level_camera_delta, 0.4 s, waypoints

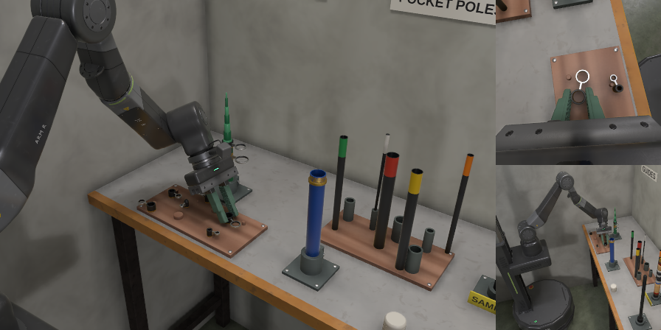R -48 663 940, 37 86 -34, -68 0 -73, 23. Camera 691, 0 49 87, 100 0 0

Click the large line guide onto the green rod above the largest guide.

R500484500500500500477
